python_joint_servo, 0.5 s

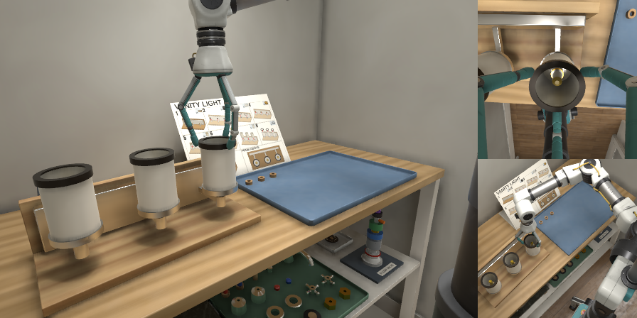R joints 92 34 -105 91 -89 76 5, 522 -87 212, 0 0 -100, -62 -79 0, 81, tips 0 -46 199, 40 23 199, -43 24 199. Torso joints 519. Base. Camera 36 349 369, 66 -69 -30, -73 -68 -3
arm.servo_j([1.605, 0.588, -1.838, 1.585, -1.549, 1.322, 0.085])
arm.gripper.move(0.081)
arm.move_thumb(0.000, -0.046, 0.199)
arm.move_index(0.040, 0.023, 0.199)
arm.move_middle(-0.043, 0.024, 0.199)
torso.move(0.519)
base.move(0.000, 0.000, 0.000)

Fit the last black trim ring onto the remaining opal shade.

arm.servo_j([1.611, 0.592, -1.835, 1.590, -1.545, 1.326, 0.085])
arm.gripper.move(0.089)
arm.move_thumb(0.000, -0.052, 0.199)
arm.move_index(0.045, 0.025, 0.199)
arm.move_middle(-0.048, 0.027, 0.199)
